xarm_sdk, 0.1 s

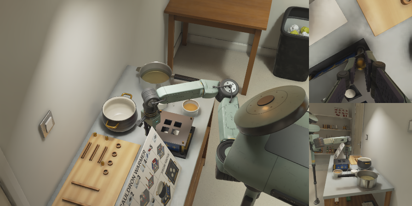R 649 -60 113, 0 0 -100, 96 -30 0, 15. Base. Camera 46 905 1506, 36 -59 -72, -86 -51 -1
arm.set_servo_cartesian([649.0, -60.1, 113.1, 179.7, 0.0, 72.8])
arm.set_gripper_position(105)
base.move(0.0, 0.0, 0.0)

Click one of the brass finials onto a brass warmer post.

arm.set_servo_cartesian([649.1, -60.4, 112.1, 179.8, 0.0, 72.8])
arm.set_gripper_position(199)
base.move(-0.1, -0.2, 0.0)
